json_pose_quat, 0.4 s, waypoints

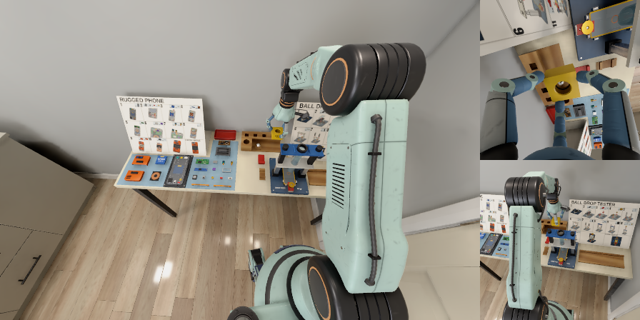R 565 -48 175, 1 0 -100, -58 81 -1, 58, tips 0 -37 146, 32 19 146, -32 18 146. Base. Camera 42 202 744, 54 -6 -84, -11 -99 0
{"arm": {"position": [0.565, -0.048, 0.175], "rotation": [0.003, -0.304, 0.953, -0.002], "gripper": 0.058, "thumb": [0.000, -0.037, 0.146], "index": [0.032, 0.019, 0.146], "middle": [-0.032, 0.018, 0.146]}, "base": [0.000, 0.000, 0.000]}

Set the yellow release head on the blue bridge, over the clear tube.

{"arm": {"position": [0.474, -0.079, 0.287], "rotation": [-0.001, -0.304, 0.953, -0.001], "gripper": 0.043, "thumb": [0.000, -0.027, 0.144], "index": [0.021, 0.012, 0.143], "middle": [-0.022, 0.012, 0.143]}}
